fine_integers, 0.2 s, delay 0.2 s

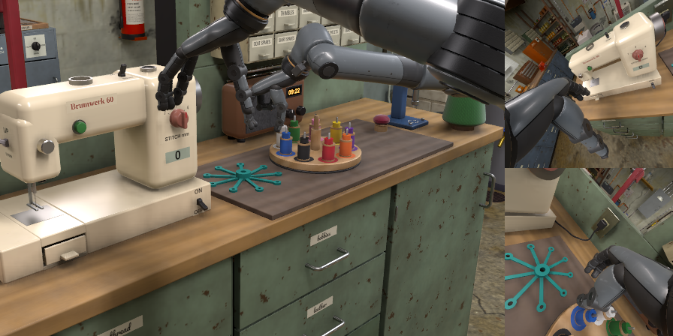R 704 -134 115, 2 0 -100, 99 12 2, 45, tips 16 16 123, 26 78 125, 6 78 124, -13 40 67. L 528 355 295, 0 0 -100, -98 -21 0, 96, tips 17 13 122, 29 -106 123, 6 -107 125, -18 -107 121. Camera -10 1158 538, 47 -82 -34, -86 -50 1
70429,-13416,11530,20761,23347,175,4527,1633,1578,12344,2633,7753,12472,560,7757,12421,-1308,3997,6657,52841,35541,29537,-24391,19733,-27,9600,1687,1264,12196,2906,-10598,12349,560,-10689,12459,-1799,-10703,12099

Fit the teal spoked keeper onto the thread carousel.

70493,-5334,7338,17864,25685,251,4553,1642,1558,12345,2665,7782,12470,560,7764,12416,-1334,4061,6581,52846,35544,29518,-24394,19737,-29,9600,1685,1264,12196,2906,-10598,12349,560,-10689,12459,-1799,-10703,12099
